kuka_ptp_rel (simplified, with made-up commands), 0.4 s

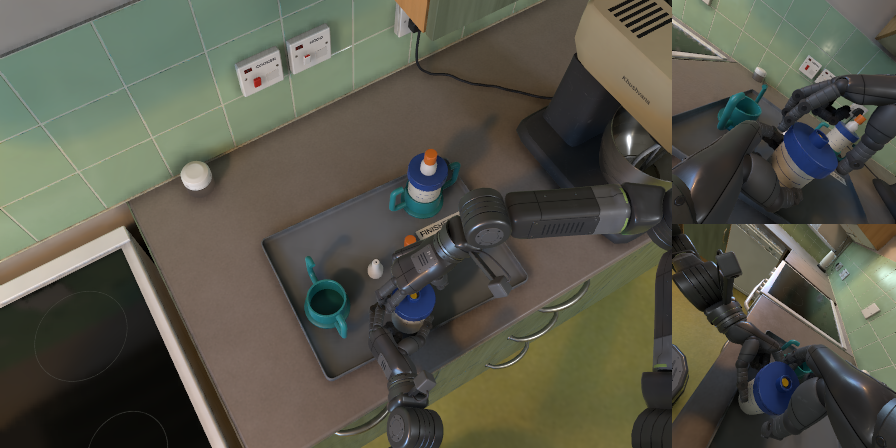R joints 111 64 -105 108 111 -55 -20, 448 -218 118, -1 0 -100, 50 87 -1, 86, tips 15 -4 124, 24 97 126, 6 97 126, -10 41 66, -22 39 60. L joints 33 2 -58 104 -5 -48 111, 447 -207 60, 16 -94 -31, -98 -17 0, 58, tips 15 -8 124, 24 -81 126, 7 -82 125, -10 -43 56, -22 -42 51. Torso joints 295. Base. Camera 296 130 1137, 31 -32 -90, -77 -64 -3

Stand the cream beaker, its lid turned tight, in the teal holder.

R: PTP_REL {A1 -9.74, A2 -11.02, A3 10.63, A4 -18.86, A5 15.68, A6 -25.36, A7 -45.56}
R: GRIP(76.7)
R: SET_thumb({thumb_x 0.3, thumb_y 5.5, thumb_z -0.1})
R: SET_index({index_x 0.0, index_y -4.2, index_z 0.0})
R: SET_middle({middle_x 0.0, middle_y -5.6, middle_z 0.0})
L: PTP_REL {A1 0.00, A2 0.03, A3 0.01, A4 0.12, A5 0.01, A6 -0.07, A7 -0.01}
L: GRIP(43.6)
